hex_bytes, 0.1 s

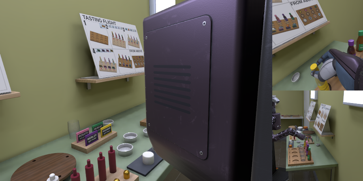R 66 163 855, -86 50 -12, -7 12 99, 7, tips 14 25 104, 14 53 105, 5 38 53, -9 36 47, -19 35 43. Base. Camera 1178, -1 18 98, 100 4 0

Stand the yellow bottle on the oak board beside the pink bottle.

7FE8107F9800800800FFF800800800800800800800800800800800800800800800800800800
